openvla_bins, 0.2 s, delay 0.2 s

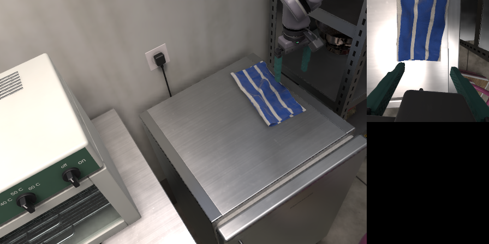R 331 -152 946, 18 63 76, 92 -37 9, 80. Camera 843, -18 -63 -76

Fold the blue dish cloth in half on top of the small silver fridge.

done
